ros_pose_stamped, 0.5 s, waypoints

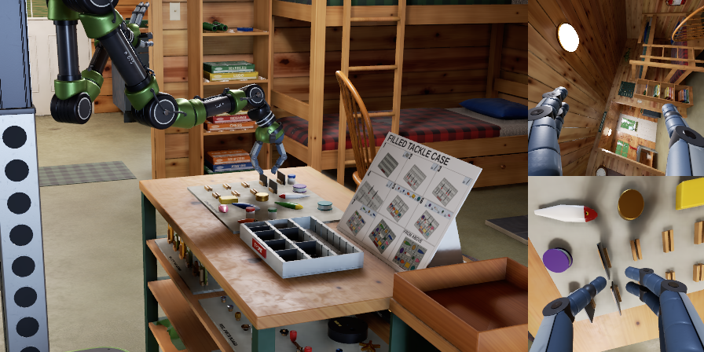R 638 -48 77, -6 0 -100, -99 16 6, 26, tips 0 -22 145, 12 21 147, -12 21 146. L 410 588 478, 64 71 29, 19 22 -96, 126, tips 0 75 145, 12 -74 147, -12 -74 147. Base. Camera -250 -2331 718, 35 90 -26, 93 -36 1
right_pose: {position: {x: 0.6375, y: -0.0481, z: 0.0773}, orientation: {x: 0.647, y: -0.762, z: -0.019, w: 0.023}}
right_gripper: {position: 0.0257}
right_thumb: {thumb_x: 0.0000, thumb_y: -0.0220, thumb_z: 0.1453}
right_index: {index_x: 0.0115, index_y: 0.0210, index_z: 0.1467}
right_middle: {middle_x: -0.0115, middle_y: 0.0207, middle_z: 0.1462}
left_pose: {position: {x: 0.4105, y: 0.5879, z: 0.4777}, orientation: {x: -0.555, y: 0.214, z: -0.288, w: 0.750}}
left_gripper: {position: 0.1261}
left_thumb: {thumb_x: 0.0000, thumb_y: 0.0752, thumb_z: 0.1454}
left_index: {index_x: 0.0115, index_y: -0.0740, index_z: 0.1466}
left_middle: {middle_x: -0.0115, middle_y: -0.0740, middle_z: 0.1466}
base: {forward: 0.0000, left: 0.0000, turn_left: 0.000}

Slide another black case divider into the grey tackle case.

right_pose: {position: {x: 0.6503, y: 0.0168, z: 0.0671}, orientation: {x: 0.707, y: -0.707, z: -0.015, w: 0.019}}
right_gripper: {position: 0.0259}
right_thumb: {thumb_x: 0.0000, thumb_y: -0.0214, thumb_z: 0.1449}
right_index: {index_x: 0.0115, index_y: 0.0206, index_z: 0.1466}
right_middle: {middle_x: -0.0115, middle_y: 0.0200, middle_z: 0.1461}
left_pose: {position: {x: 0.4107, y: 0.5882, z: 0.4775}, orientation: {x: -0.555, y: 0.214, z: -0.288, w: 0.750}}
left_index: {index_x: 0.0115, index_y: -0.0741, index_z: 0.1465}
left_middle: {middle_x: -0.0115, middle_y: -0.0741, middle_z: 0.1465}
base: {forward: 0.0001, left: 0.0001, turn_left: 0.000}
